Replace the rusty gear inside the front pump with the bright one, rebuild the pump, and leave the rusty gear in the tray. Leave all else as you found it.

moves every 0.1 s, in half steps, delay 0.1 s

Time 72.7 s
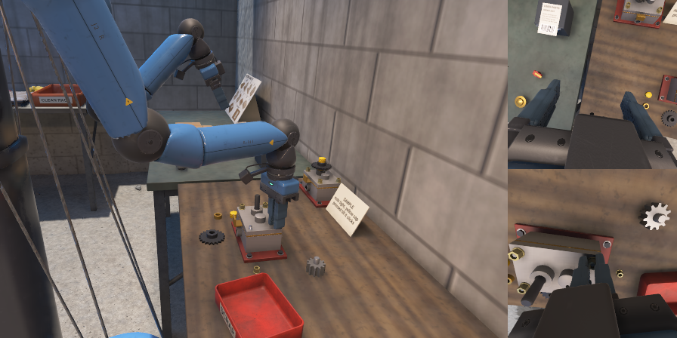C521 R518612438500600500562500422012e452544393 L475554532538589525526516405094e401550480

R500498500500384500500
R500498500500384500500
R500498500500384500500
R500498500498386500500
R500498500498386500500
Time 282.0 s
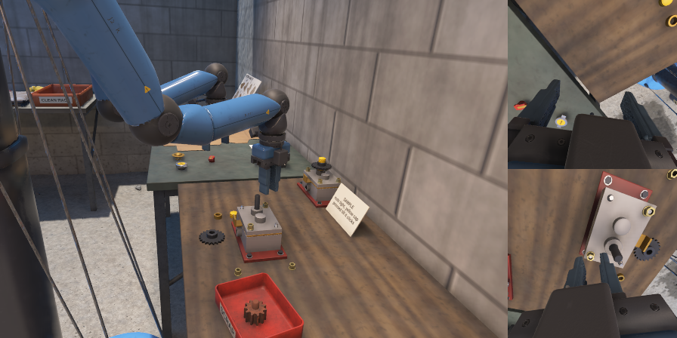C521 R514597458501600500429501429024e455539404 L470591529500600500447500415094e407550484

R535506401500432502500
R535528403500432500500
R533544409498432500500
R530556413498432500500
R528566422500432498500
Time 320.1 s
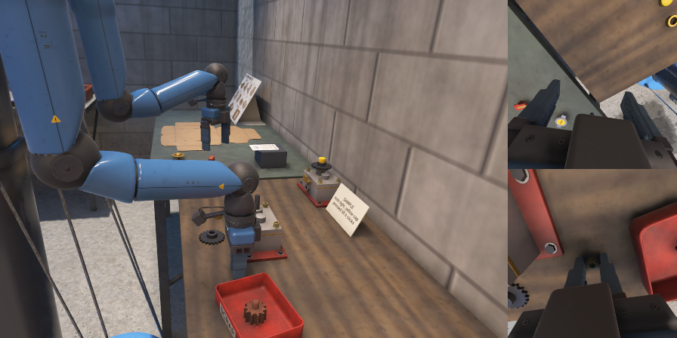C521 R495630412500600500523500403024e427550376 L470591529500600500447500415094e407550484

hold
hold
hold
R500478502500476500500
R499456504500450500500
R499444514500422500500
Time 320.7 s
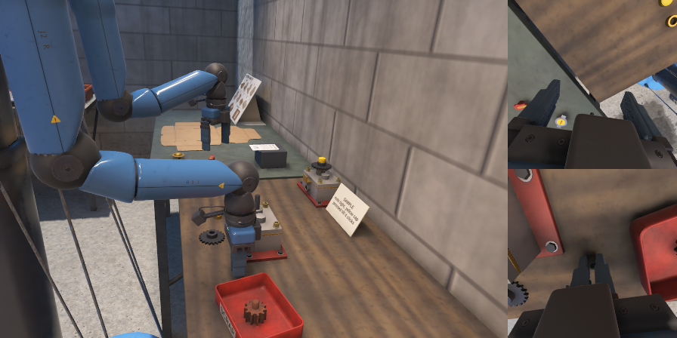C521 R495628413500600500530500405012e427550376 L470591529500600500447500415094e407550484

R500440525500400500500
R500444537500392500500
R499450547500392500500
R502458554500390500500
R501466558500390502500
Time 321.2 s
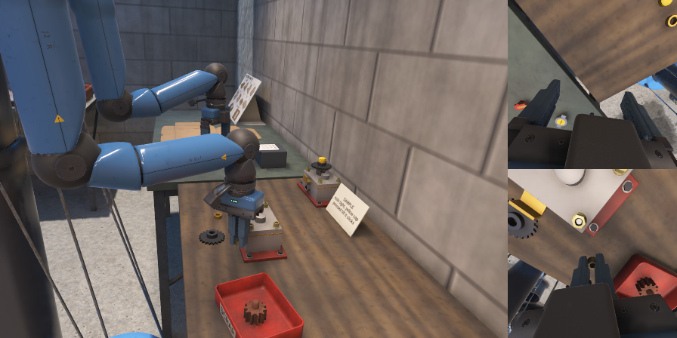C521 R495613421501600500593500464012e428550377 L470591529500600500447500415094e407550484

R500472562500390500500
R499476566500390500500
R499482566500390500500
R501486568500390500500
R499490567500392500500
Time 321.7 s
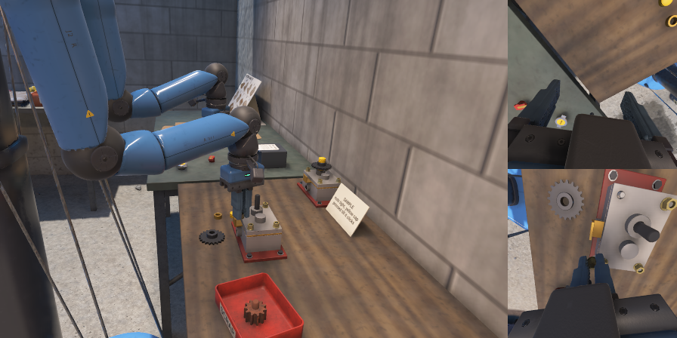C521 R495605438500600500578500563012e436549384 L470591529500600500447500415094e407550484

R501492568500392500500
R501498568502390500500
R499506566502398500500
R499516547500438500500
R500520529500478500500
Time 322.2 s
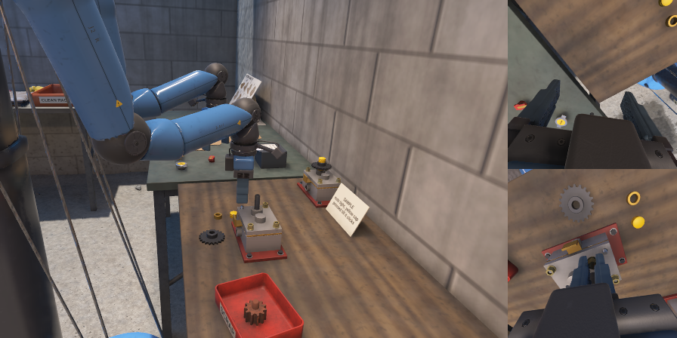C521 R495605456500600500487500599012e443545396 L470591529500600500447500415094e407550484

R501514513
hold
hold
hold
hold
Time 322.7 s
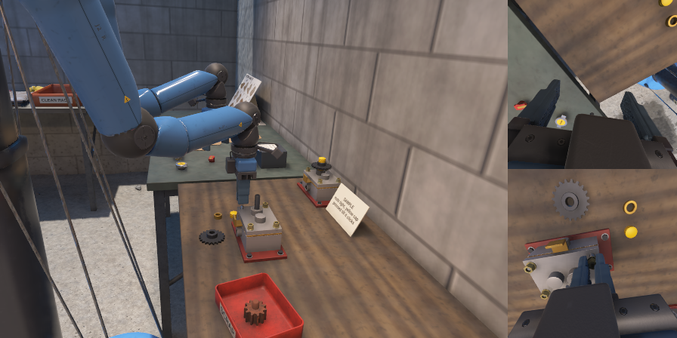C521 R496608460500600500477500597012e445544399 L470591529500600500447500415094e407550484

hold
R500502498
R500506498
R500508500
R500508500
R500508500
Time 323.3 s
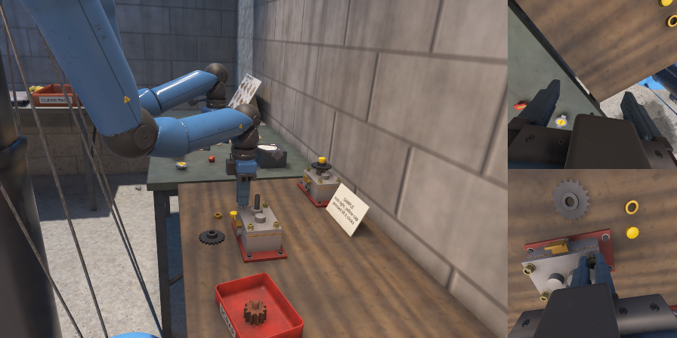C521 R496609460500600500478500597012e445544399 L470591529500600500447500415094e407550484

R500510500
R500508500
hold
R500502498
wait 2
R500502498500548500500
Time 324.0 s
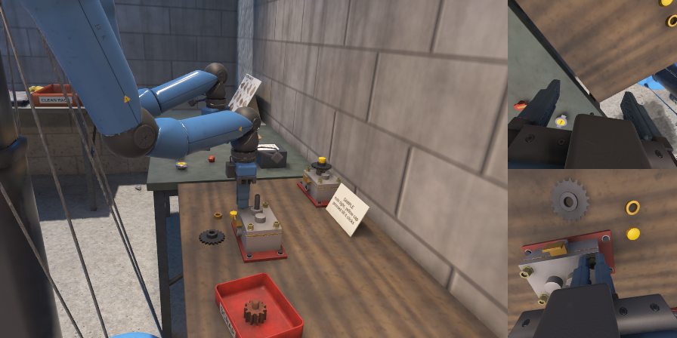C521 R496611460500600500478500597012e445544399 L470591529500600500447500415094e407550484

R500502498500596500500
R500502498500614500500
R500502498500616500500
R500502498500616500500
R500502498500616500500
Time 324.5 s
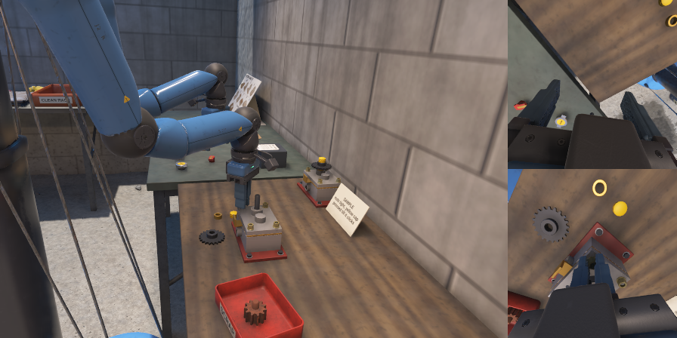C521 R496611460500600500553500585012e445544399 L470591529500600500447500415094e407550484

R500502500500616500500
R500502500500616500500
R500502498500616500500
R500502498500616500500
R500502498500616500500
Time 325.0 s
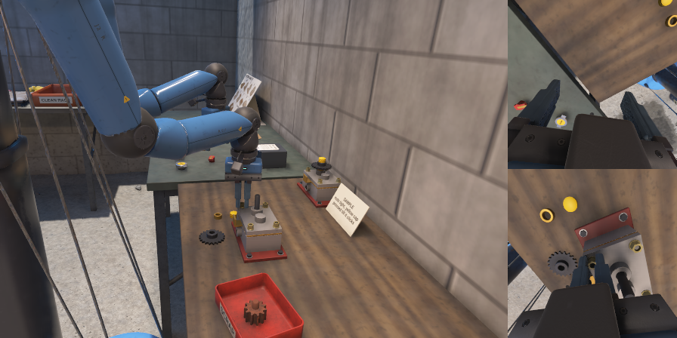C521 R496611460500600500600500492012e445544399 L470591529500600500447500415094e407550484

R500502498500616500500
R500502498500616500500
R500502498500616500500
R500502498500616500500
R500502498500616500500
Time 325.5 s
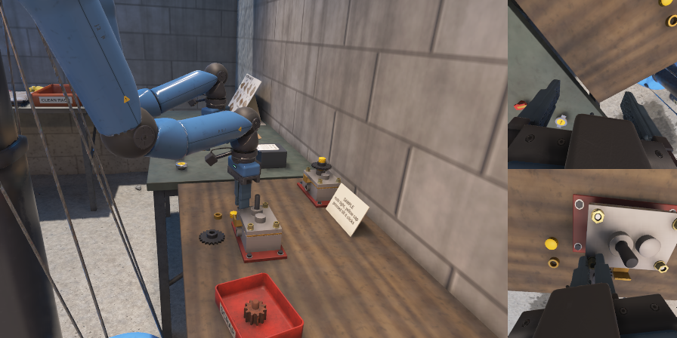C521 R495611460500600500539500408012e445544399 L470591529500600500447500415094e407550484

R500502498500616500500
R500502498500616500500
R500502498500616500500
R500502498500616500500
R500502498500614500500
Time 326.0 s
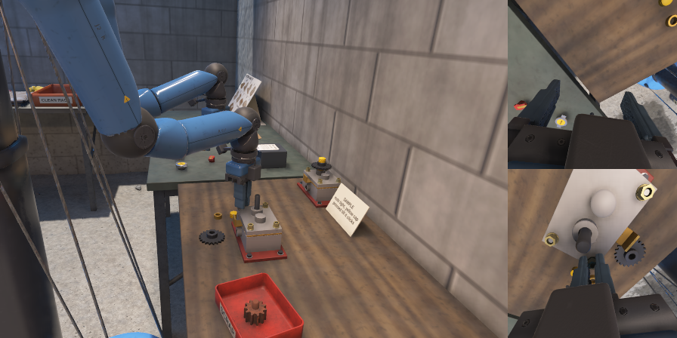C521 R495611460500600500436500423012e445544399 L470591529500600500447500415094e407550484

R500502498500614500500
R500502498500616500500
R500502498500608500510
R500502498500568500509
R500502498500524500500
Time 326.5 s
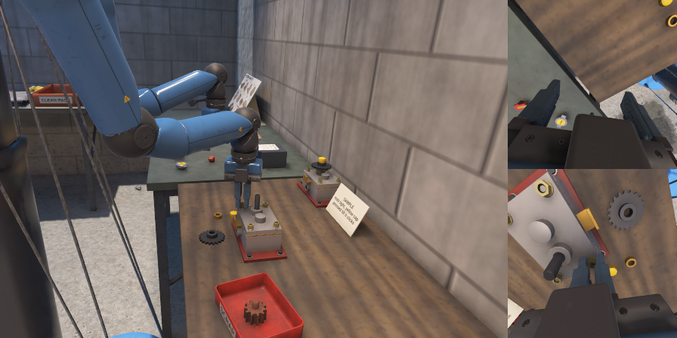C521 R496611460500600500402500519012e445544399 L470591529500600500447500415094e407550484

hold
hold
hold
hold
hold
R498500500500452500500
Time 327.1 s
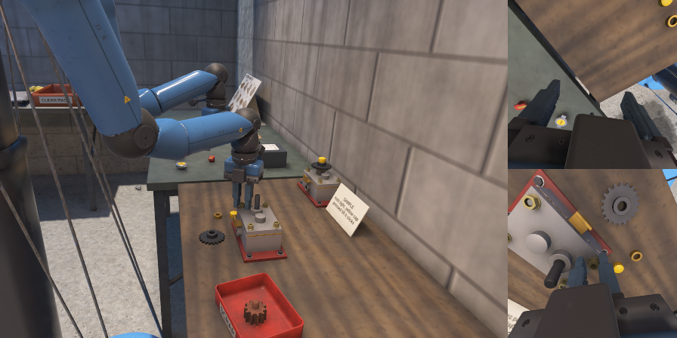C521 R496611460500600500404500529021e445544399 L470591529500600500447500415094e407550484

R500500500500404500500
R500498500500386500500
R500498500500384500500
R498498500500386500500
R498500500500386500500
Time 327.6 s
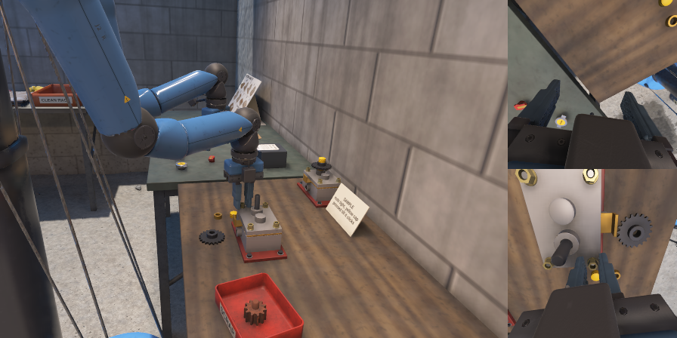C521 R496611460500600500412500452021e445544399 L470591529500600500447500415094e407550484

R500500500500386500500
R500498500500386500500
R500498500500386500500
R500500500500384500500
R500500500500384500500
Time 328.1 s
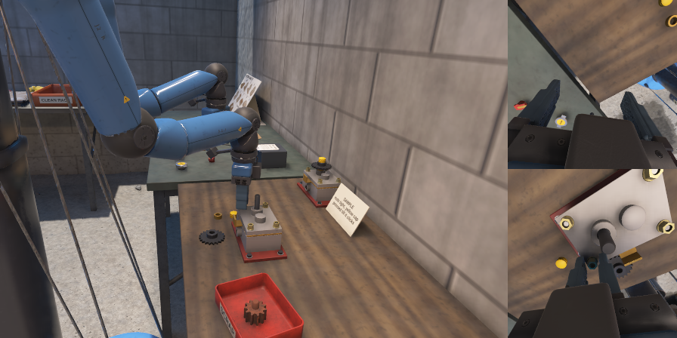C521 R495611460500600500501500400021e445544399 L470591529500600500447500415094e407550484

R500500500500386500500
R498500500500386500500
R498500500500384500500
R500498500500384500500
R500498500500386500500
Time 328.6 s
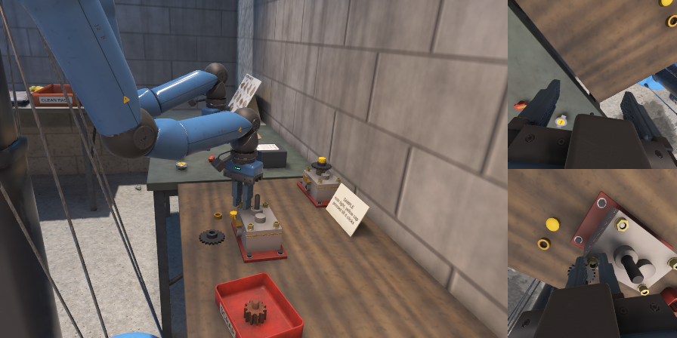C521 R495611460500600500589500455021e445544399 L470591529500600500447500415094e407550484

R500500500500386498500
R500500500500384498500
R500500500498384500500
R500498500498386500500
R500500500500386500500
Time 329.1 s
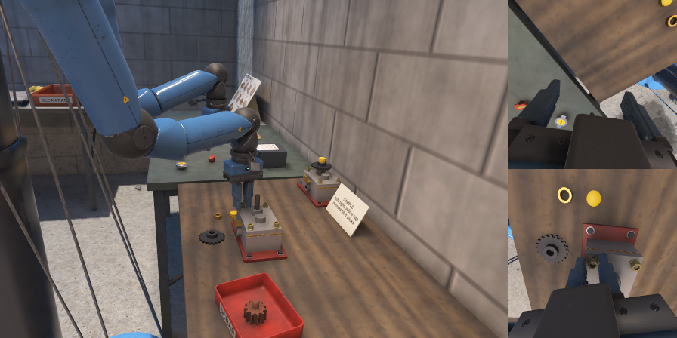C521 R495611460500600500581500559021e445544399 L470591529500600500447500415094e407550484

R500500500500384500500
R500500500500384500500
R498500500500394500479
R498500500500434500500
R500498500500476500500
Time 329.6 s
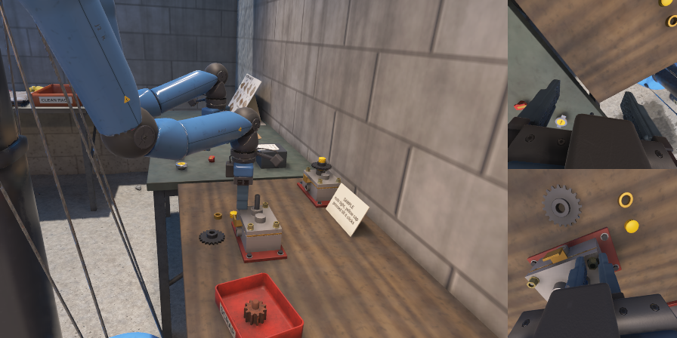C521 R495611460500600500488500599021e445544399 L470591529500600500447500415094e407550484

hold
hold
hold
R500498500500550500500
R500498500500598500500
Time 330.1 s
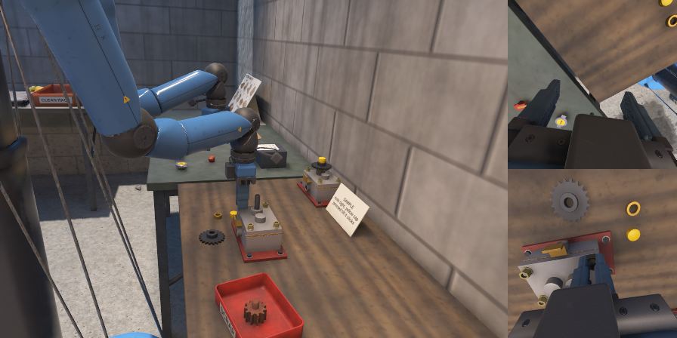C521 R495611460500600500482500598012e445544399 L470591529500600500447500415094e407550484

R500498500500614500500
R500498500500614500500
R500498498500614500500
R500498498500614500500
R500498498500616500500
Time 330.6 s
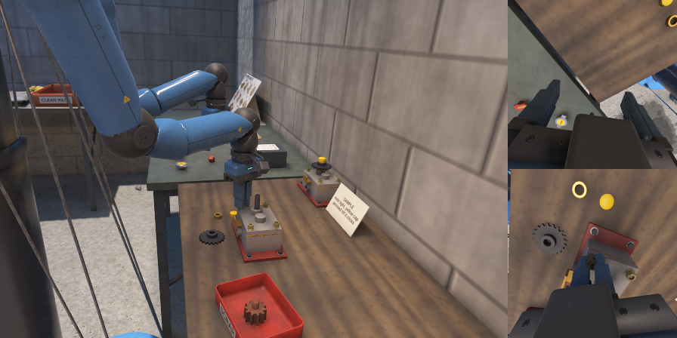C521 R495611460500600500578500563012e445544399 L470591529500600500447500415094e407550484

R500498498500616500500
R499498498500614500500
R499498498500614500500
R499498498500616500500
R499498498500616500500
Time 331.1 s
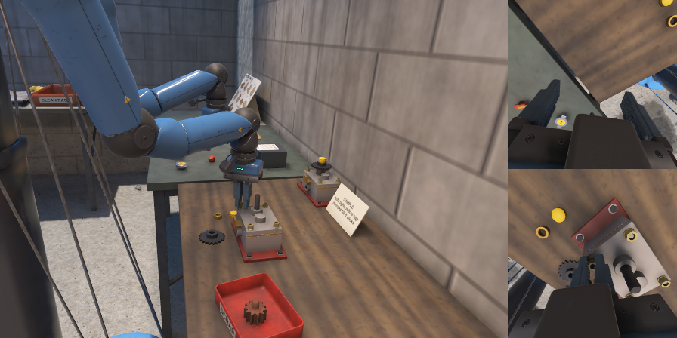C521 R496611460500600500592500460012e445544399 L470591529500600500447500415094e407550484

R499498498500614500500
R499498498500614500500
R497498497502616500500
R496498499502616500500
R496498499500614500500
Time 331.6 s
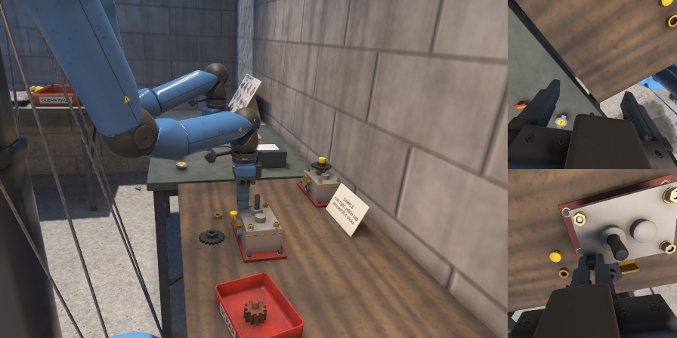C521 R496611460501600500506500400012e445544399 L470591529500600500447500415094e407550484

R496498499500614500500
R496498499502616500500
R498498500502614500500
R498498500502614500500
R498498501502616500500
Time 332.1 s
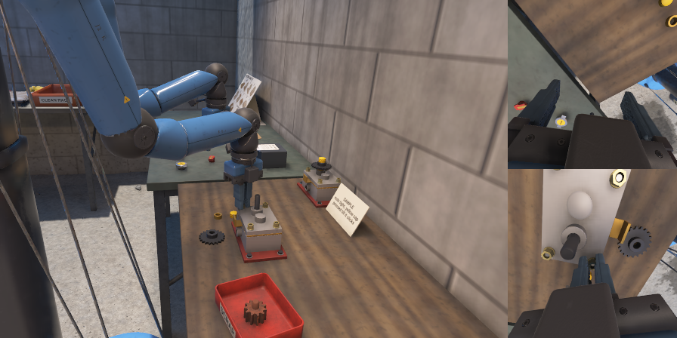C521 R496611460501600500415500448012e445544399 L470591529500600500447500415094e407550484

R498498501502616500500
R498498501502606500510
R498498501500566500509
R500498502500524500500
hold
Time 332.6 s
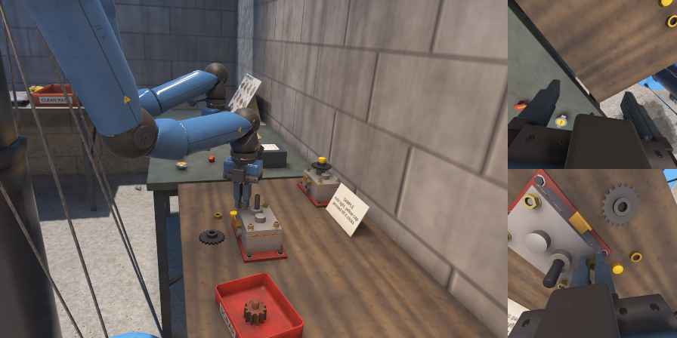C521 R495611460500600500404501529018e445544399 L470591529500600500447500415094e407550484

hold
hold
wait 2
R499500498500452500500
R498500500500402500500
R500500500500386500500
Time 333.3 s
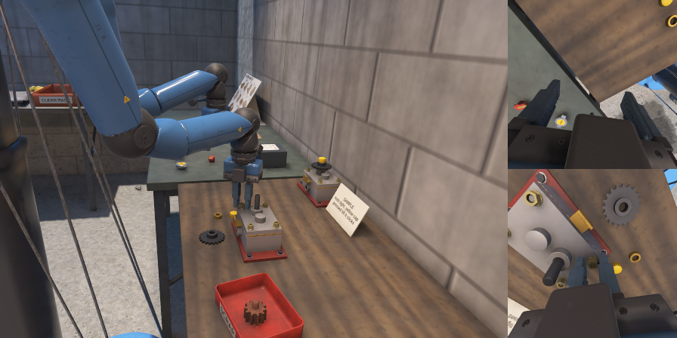C521 R495611460500600500401500515021e445544399 L470591529500600500447500415094e407550484

R500500500500386500500
R500500500500386500500
R500500500500384500500
R500500500500384500500
R500500500500386500500
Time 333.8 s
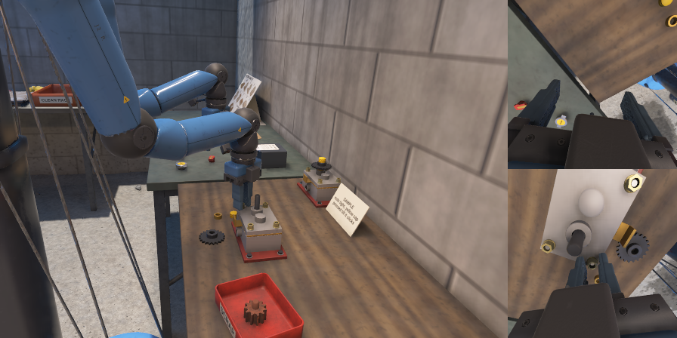C521 R495611460500600500441500419021e445544399 L470591529500600500447500415094e407550484

R500498500500386500500
R500498500500386500500
R500500500498386500500
R500500498498384500500
R500500500500384500500
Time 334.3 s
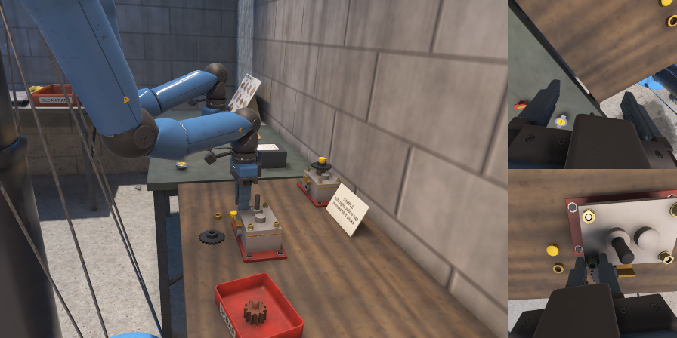C521 R495611460500600500544500410021e445544399 L470591529500600500447500415094e407550484

R500500500500386500500
R498500500500386500500
R498498500500384500500
R500498500500384500500
R500500500500386500500
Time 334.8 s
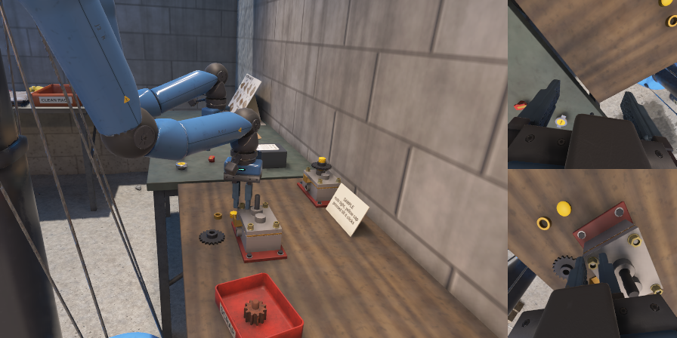C521 R495611460500600500600500498021e445544399 L470591529500600500447500415094e407550484

R500500500500386500500
R500500500500384500500
R500500500500386500500
R500498500500386498500
R500498500500384498500
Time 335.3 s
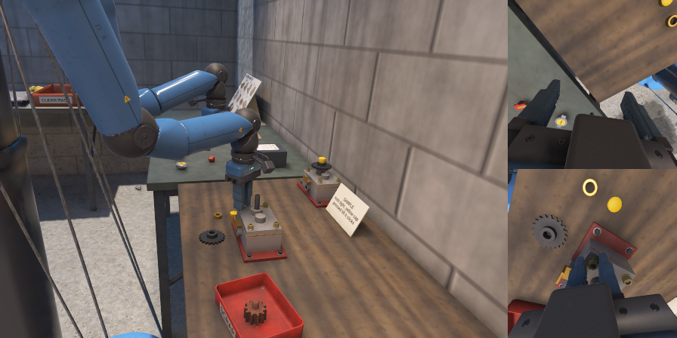C521 R495611460500600500549500587021e445544399 L470591529500600500447500415094e407550484

R499500498500392500479
R499500498500434500500
R500500500500478500500
hold
hold
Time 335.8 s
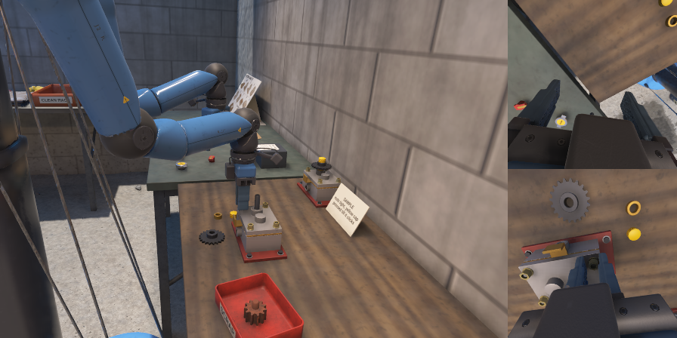C521 R495611460500600500477500597021e445544398 L470591529500600500447500415094e407550484

hold
hold
hold
R500500498500548500500
R500500498500596500500
R500500498500614500500
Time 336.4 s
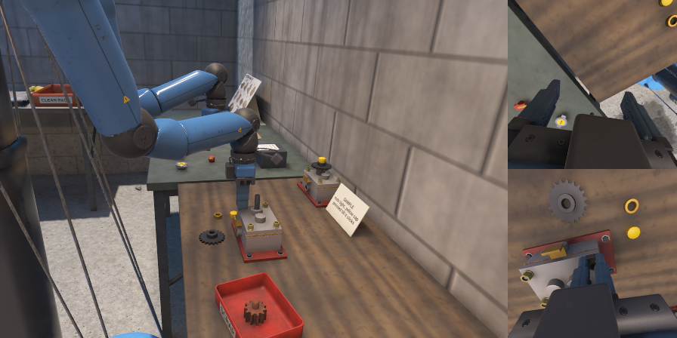C521 R495611460500600500492500600012e445544399 L470591529500600500447500415094e407550484

R500500498500616500500
R500500498500614500500
R500500498500614500500
R500500498500614500500
R500500498500616500500
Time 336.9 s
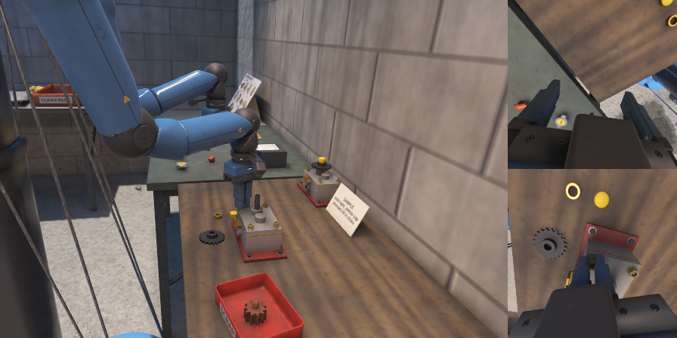C521 R495611460500600500584500554012e445544399 L470591529500600500447500415094e407550484

R499500498500616500500
R499500498500614500500
R499500498500614500500
R499500498500616500500
R499500498500616500500
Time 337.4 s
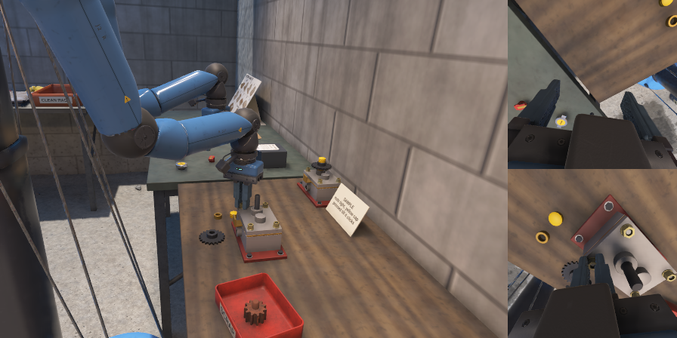C521 R496611460500600500587500450012e445544399 L470591529500600500447500415094e407550484

R499500498500614500500
R499500498500614500500
R499500498500614500500
R499500498500616500500
R498500500500616500500
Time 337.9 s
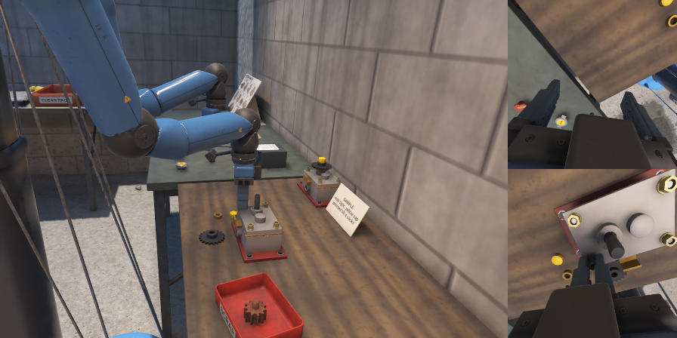C521 R496612460500600500496500400012e445544399 L470591529500600500447500415094e407550484

R498500500500614500500
R498500500500614500500
R498500500500614500500
R498500500500616500500
R498500500500616500500
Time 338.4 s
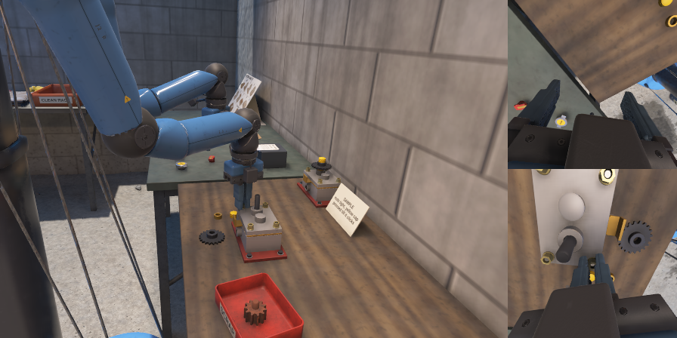C521 R496612460500600500410500457012e445544399 L470591529500600500447500415094e407550484

R498500500500606500510
R498500500500566500509
R500500500500524500500
R500498500
hold
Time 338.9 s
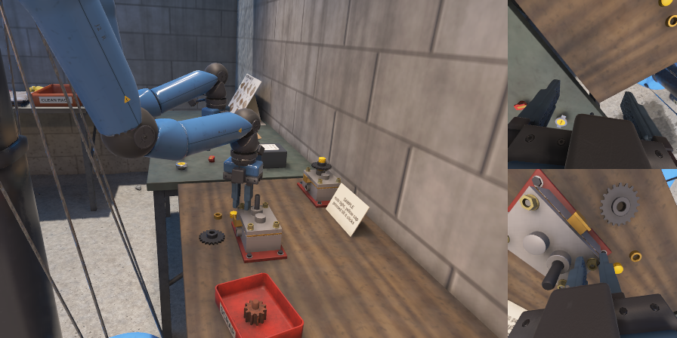C521 R495612460500600500404500529022e445544399 L470591529500600500447500415094e407550484

hold
hold
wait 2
R500500500500452498500
R500500500500402498500
R500500500500386500500
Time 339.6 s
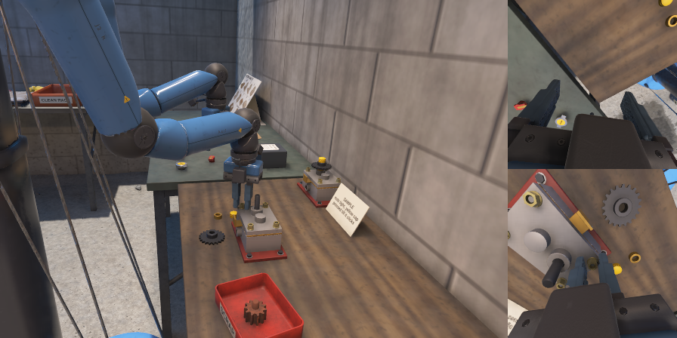C521 R495612460500600500401500515021e445544399 L470591529500600500447500415094e407550484

R500498500500386500500
R500498500500386500500
R500500500500386500500
R500500500500384500500
R500500500500384500500
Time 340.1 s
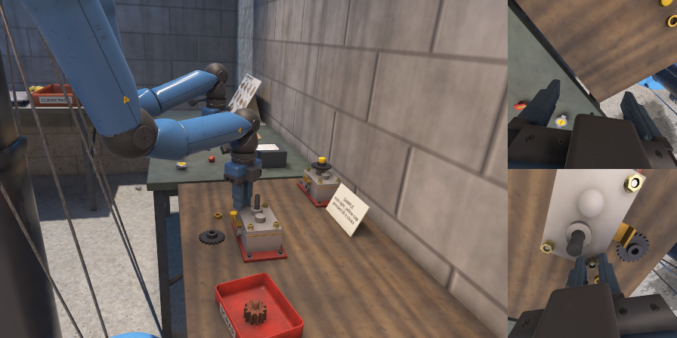C521 R495612460500600500440501420021e445544398 L470591529500600500447500415094e407550484

R500500500498386500500
R500500500498386500500
R500498500500384500500
R500498500500386500500
R500500500500386500500
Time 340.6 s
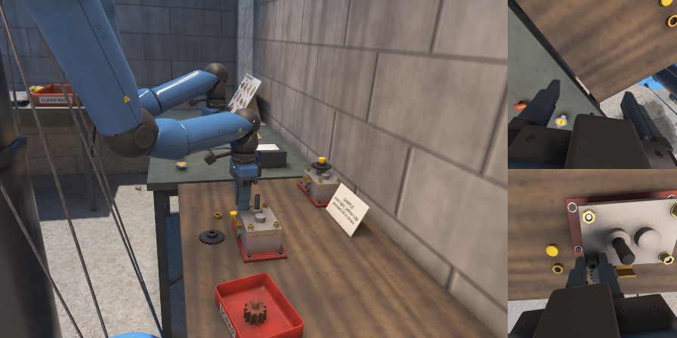C521 R496611460500600500544500410021e445544399 L470591529500600500447500415094e407550484

R500500500500384500500
R500500500500384500500
R500500500500386500500
R500500500500386500500
R500498500500386500500
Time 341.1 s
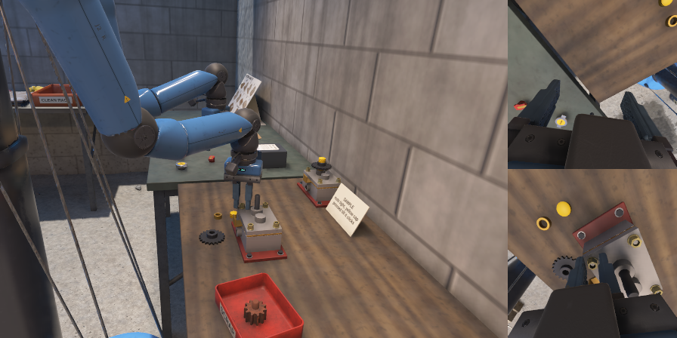C521 R496612460500600500600500497021e445544399 L470591529500600500447500415094e407550484

R498498500500386498500
R498500500500384498500
R500500498500384500500
R500500500500386500500
R500500500500386500500
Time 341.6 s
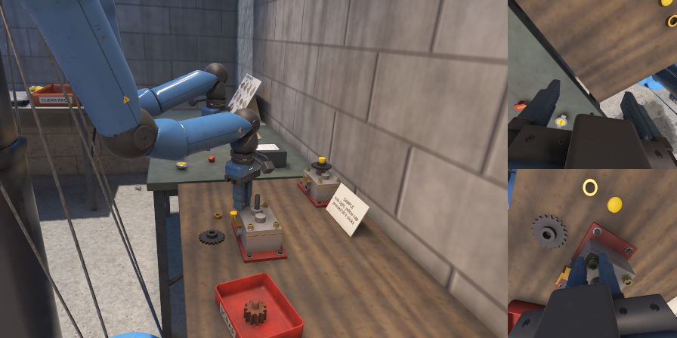C521 R495612460500600500548500588021e445544399 L470591529500600500447500415094e407550484

R500500500500394500479
R500498500500434500500
R500498500500476498500
hold
hold
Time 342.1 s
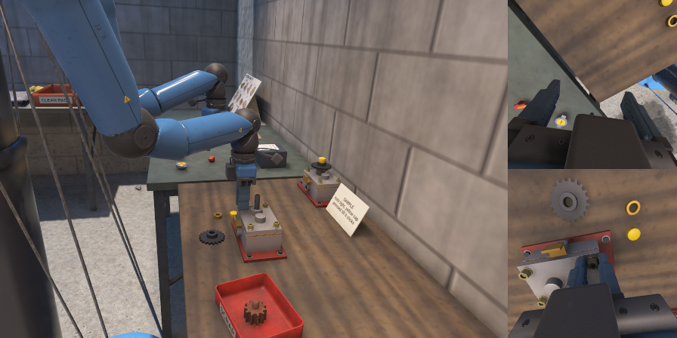C521 R496611460500600500477500597021e445544399 L470591529500600500447500415094e407550484

hold
hold
hold
R498500500500548502500
R498500500500598502500
R498500500500614500500
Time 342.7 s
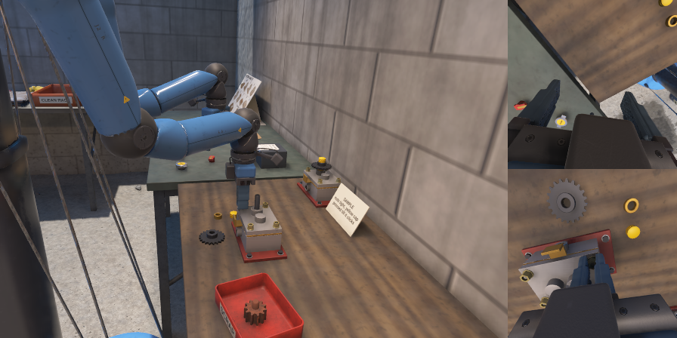C521 R496611460500600501491500600012e445544399 L470591529500600500447500415094e407550484

R498500500500614500500
R498500500500614500500
R500500500500614502500
R500500500500616502500
R500500500500616500500
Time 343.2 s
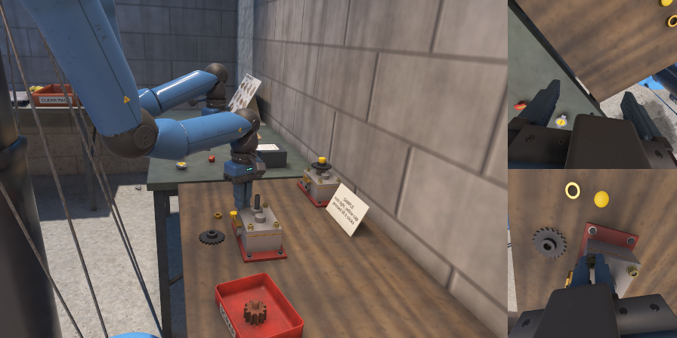C521 R496611460500600500584500554012e445544399 L470591529500600500447500415094e407550484

R500500500500614500500
R500500500500614500500
R500500500500616500500
R500500500500616500500
R500500500500614500500
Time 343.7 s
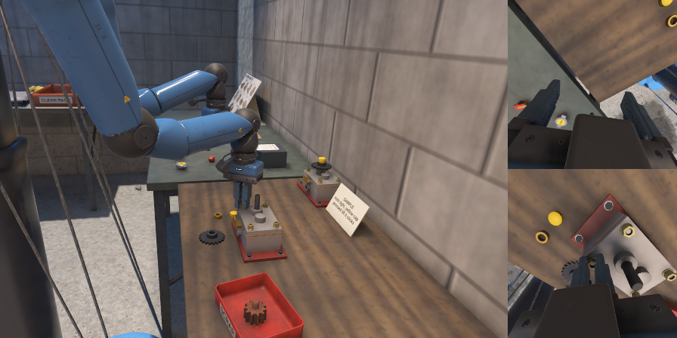C521 R495612460500600500587500450012e445544399 L470591529500600500447500415094e407550484

R500500500500614500500
R500500500500614500500
R500500500500616500500
R500500500500616500500
R500500500500614500500
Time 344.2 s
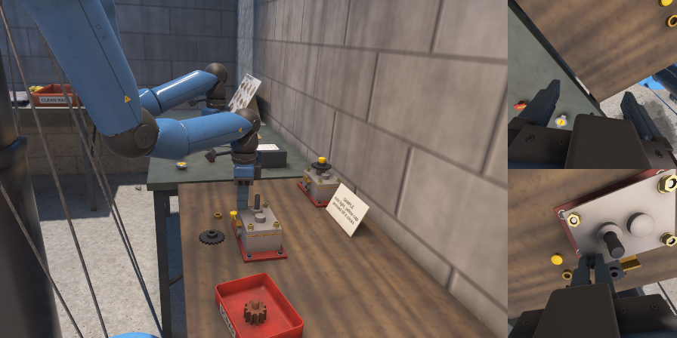C521 R495612460500600500496500400012e445544399 L470591529500600500447500415094e407550484

R500500498500614500500
R500500498500616500500
R500500498500616500500
R500500498500614500500
R500500498500614500500
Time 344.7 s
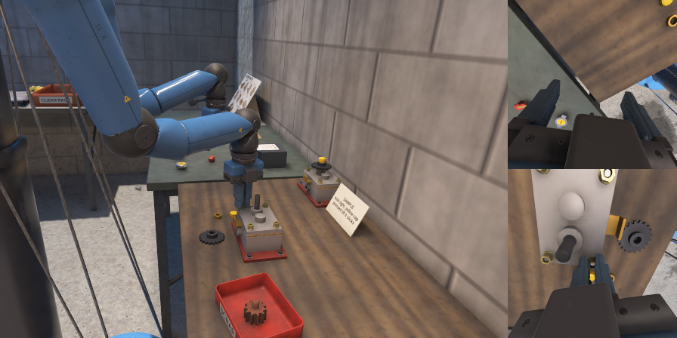C521 R495612460500600500409500458012e445544399 L470591529500600500447500415094e407550484

R500500498500608500510
R500500498500568500509
hold
hold
hold
